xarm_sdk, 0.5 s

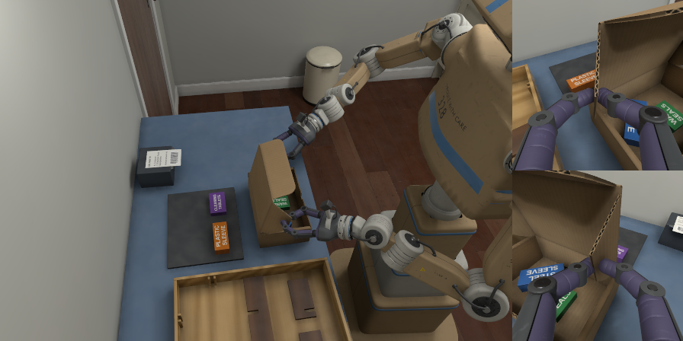R 539 -89 155, 77 55 -31, 58 -81 0, 0, tips 0 -8 147, 0 8 146. L 521 149 157, 88 -37 -31, -39 -92 0, 0, tips 0 6 144, 0 -9 145. Base. Camera 615 752 1041, -1 -66 -75, -100 3 0
right.set_servo_cartesian([539.1, -89.2, 154.5, 179.8, -71.8, 35.9])
right.set_gripper_position(0)
right.move_thumb(0.0, -8.1, 146.7)
right.move_index(0.0, 8.3, 146.1)
left.set_servo_cartesian([520.8, 149.3, 157.1, -179.7, -71.9, -23.2])
left.set_gripper_position(0)
left.move_thumb(0.0, 5.5, 144.5)
left.move_index(0.0, -8.9, 145.3)
base.move(0.0, 0.0, 0.0)

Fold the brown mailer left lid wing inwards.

right.set_servo_cartesian([535.7, -71.2, 153.9, 179.4, -72.1, 33.5])
right.move_thumb(0.0, 3.9, 140.4)
right.move_index(0.0, -11.6, 136.1)
left.set_servo_cartesian([521.2, 124.4, 156.7, -179.6, -71.9, -21.4])
left.move_thumb(0.0, -3.4, 139.7)
left.move_index(0.0, 7.9, 137.4)
